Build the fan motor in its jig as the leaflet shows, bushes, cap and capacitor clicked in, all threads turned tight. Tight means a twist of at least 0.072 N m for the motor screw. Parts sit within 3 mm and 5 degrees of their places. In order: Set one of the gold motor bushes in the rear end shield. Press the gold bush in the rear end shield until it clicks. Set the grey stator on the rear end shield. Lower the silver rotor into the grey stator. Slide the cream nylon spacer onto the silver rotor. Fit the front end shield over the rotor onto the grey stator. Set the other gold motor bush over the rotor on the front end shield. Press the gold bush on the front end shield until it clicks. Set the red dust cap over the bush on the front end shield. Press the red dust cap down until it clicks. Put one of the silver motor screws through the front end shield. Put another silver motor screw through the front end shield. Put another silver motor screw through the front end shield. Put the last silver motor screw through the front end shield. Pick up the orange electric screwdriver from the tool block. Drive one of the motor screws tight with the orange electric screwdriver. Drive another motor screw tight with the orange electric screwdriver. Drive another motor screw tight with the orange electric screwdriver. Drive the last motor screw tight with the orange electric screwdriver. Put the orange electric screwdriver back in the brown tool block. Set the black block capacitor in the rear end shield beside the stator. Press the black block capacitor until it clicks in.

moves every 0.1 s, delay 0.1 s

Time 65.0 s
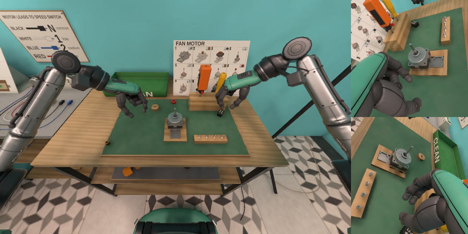C547 R552576337500600500403500526020t515529624i523564625m506564625r490540566l479539559e607569269 L466577328513598486415504447018t515477624i516430625m506457574r490460565l479461559e397574266 E500539

L464514488495491497500t502475493i503525493m500500497r500500497l500500497
L465516489495491497500t500501500i500499500m500500501r500500501l501500500
L466518489495491498500i499491503m500500502r500500501l500500501
L467520490495491498500t499513504m500500502
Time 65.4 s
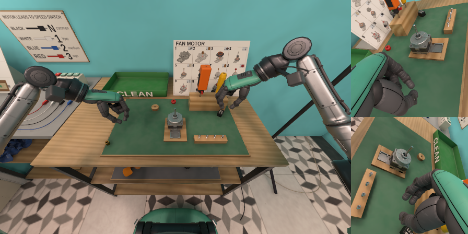C547 R552576337500600500403500526020t515529624i523564625m506564625r490540566l479539559e607569269 L452582323520596482423504437000t516462621i517444622m506457572r490460565l479461558e389574252 E500539

L468522490495491497500
L470524491495491497500
L472525491495491497500
L476524492496492498500
